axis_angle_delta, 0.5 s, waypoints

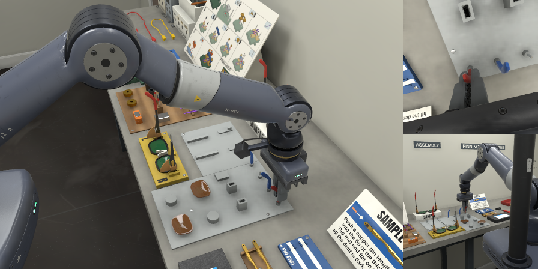R 693 79 35, 4 0 -100, -24 97 -1, 5. Base. Camera 482 -470 657, 6 78 -62, 99 -11 -3

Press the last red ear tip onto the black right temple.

position: -3.3 1.7 5.4; gripper: 0.0
base: 0.0 0.0 0.0
